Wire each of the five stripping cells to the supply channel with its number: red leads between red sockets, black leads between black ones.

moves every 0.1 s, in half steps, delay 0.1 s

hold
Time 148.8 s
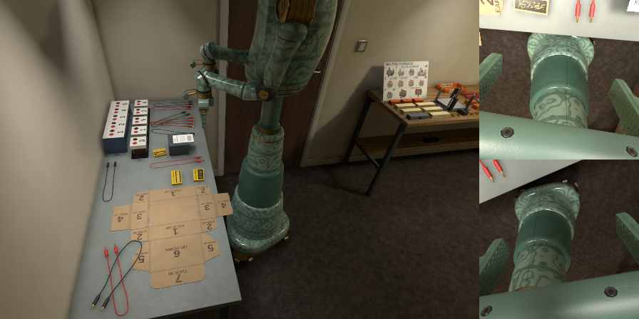C539 R472675605500600501493499600110e540628627 L470684546500600499493501600110e537627520

Le495500491
Le490500475
Le485498466
hold
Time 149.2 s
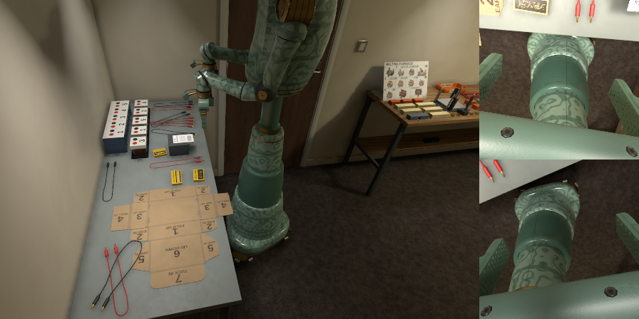C539 R472675605500600501493499600110e540628627 L470684546500600499493501600110e536627517

hold
hold
hold
Re498502510
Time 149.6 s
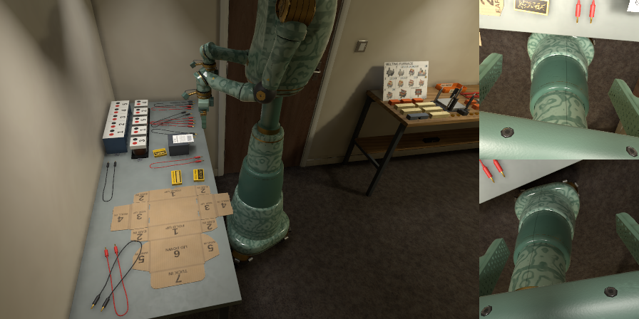C539 R472675605500600501493499600110e540628627 L470684546500600499493501600110e535626515

Re494502521
hold
hold
hold
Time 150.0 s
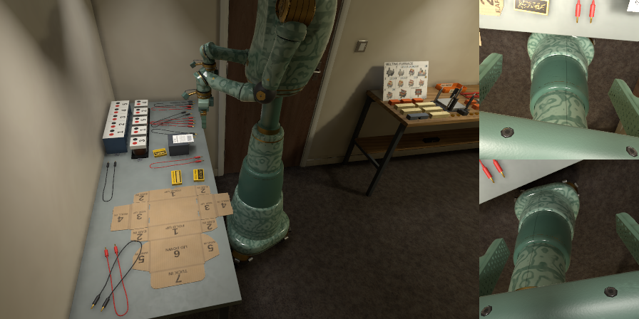C539 R472675605500600501493499600110e539628629 L470684546500600499493501600110e535627515

hold
B500498503
B501495511
B503490522
B504485533
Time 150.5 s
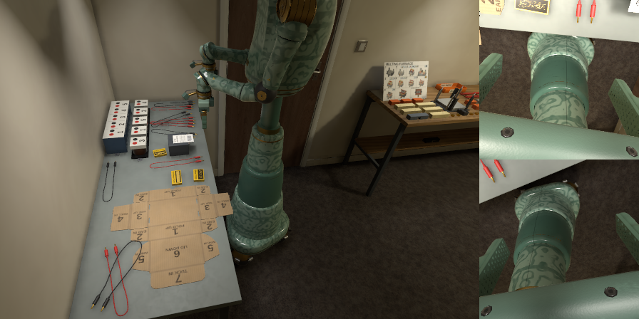C539 R471675604500600501491499600110e538628630 L470684545500600499491501600110e535627515

R500500503 B505480542
B506476551
B508472560
B509469567
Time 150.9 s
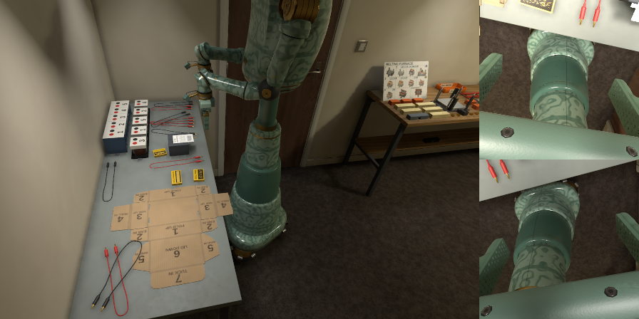C539 R464675602500600501478499598110e529628636 L471684543500600499478501598110e539627521

B509467572
B510465577
B511463581
B512462582
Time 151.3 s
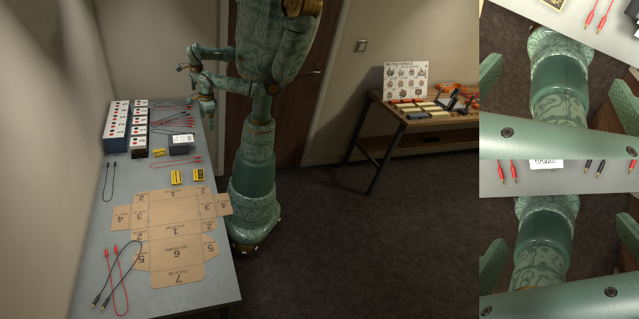C539 R454675596500600501458499591110e511628642 L474684540500600499458501591110e545627533

B512461584
B511462583
B510464579
B510465575
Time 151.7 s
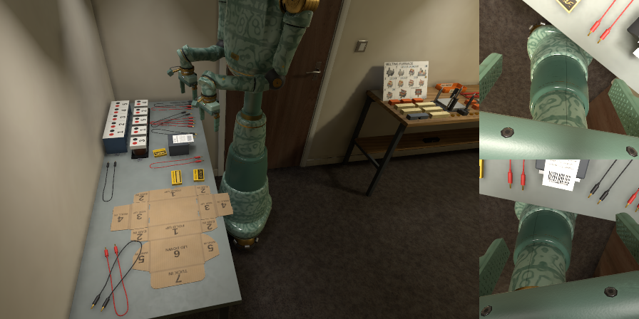C539 R445675587500600501437499578110e489628646 L477684538501600499437501578110e548627548

B510467571
B508470565
B507474557
B506477549
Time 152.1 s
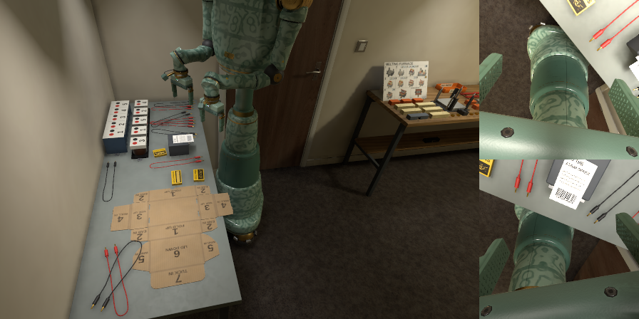C539 R439675578500600501423499564110e469628644 L481684536501600500423501564110e548627560

B505482539
B503486529
B502491519
B501496509
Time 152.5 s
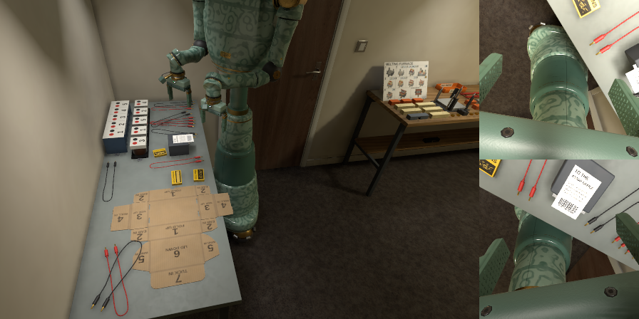C539 R436675573499600501417499555110e458628641 L482684535501600500416501555110e547627568

hold
hold
hold
hold
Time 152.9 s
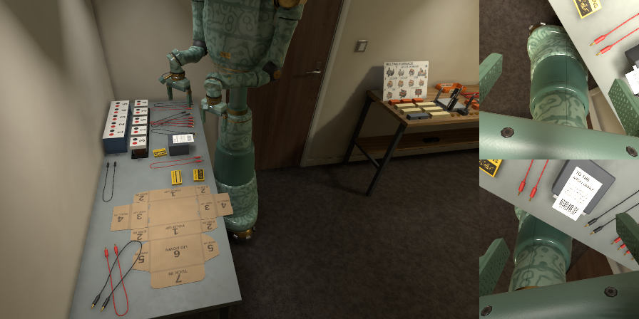C539 R437675572499600501416499554110e457628641 L483684535501600500416501554110e546627569

hold
R479488506484492477460 L522484495497500503500
R470470504468484454460 L550468488494500505500
R509436482457480434460e465498511 L574452484491500505500
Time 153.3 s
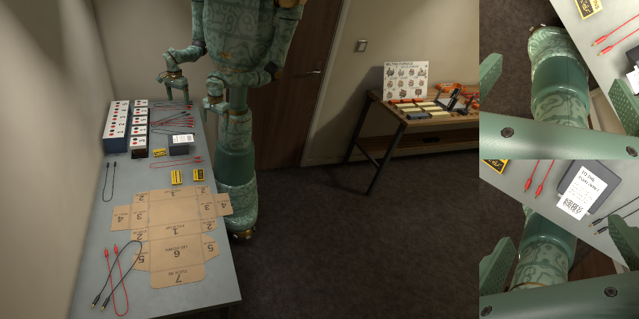C539 R434674573510599494415512551080e456629642 L486682534499600498416500554110e548627569

R564410458464480424462e470496478 L590442481489500506500
R612406445497480423500e434488450 L599438476489498506500
R635422447538482436500e400474424 L602440474491498508500
R613452462579488470500e384452388 L599438473489500506500
